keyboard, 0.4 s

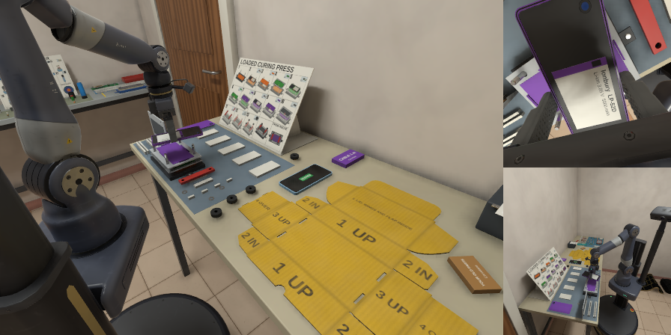R -278 323 782, 1 100 0, 35 0 -94, 74. Base. Camera 445, -4 51 86, 100 7 0

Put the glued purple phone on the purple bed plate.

> a3 w4 q36 x6
